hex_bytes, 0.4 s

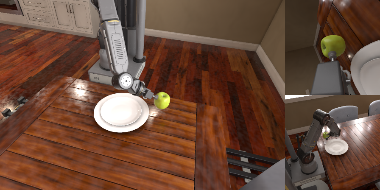R 95 538 622, 80 58 17, -44 75 -49, 0. Base. Camera 637, 3 64 76, 100 -5 0

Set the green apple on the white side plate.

6E99B34F0800800800FFF800800800
